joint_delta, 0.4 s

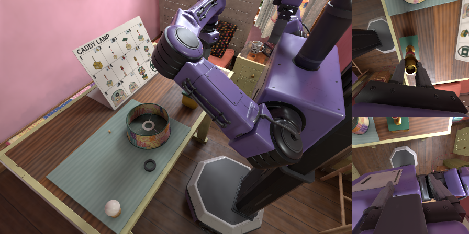R joints 140 51 115 132 109 136 -131, 146 -144 1166, 0 0 -100, 0 -100 0, 94. L joints 116 0 86 89 -30 -106 6, 374 -115 1007, 0 0 -100, 91 -42 0, 30. Torso joints 674. Base. Camera 175 546 1436, 26 -58 -77, -89 -46 5

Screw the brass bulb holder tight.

R500502499500498502497500 L464500525504476473356488 B500500500
